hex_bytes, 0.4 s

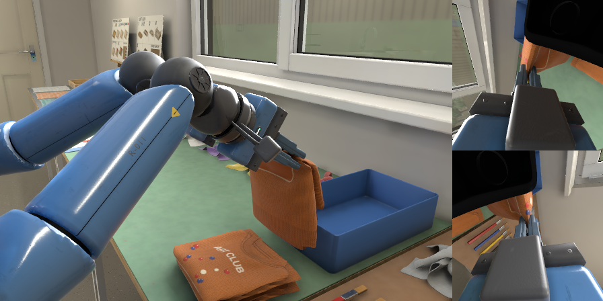R 105 189 535, 71 55 45, 47 -84 28, 8. L 40 187 641, 72 54 43, -46 84 -29, 8. Base. Camera 1209, 0 32 95, 100 0 0

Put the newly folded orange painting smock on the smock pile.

7C87678488737B883EF4383C88986477C871833F4F800800800
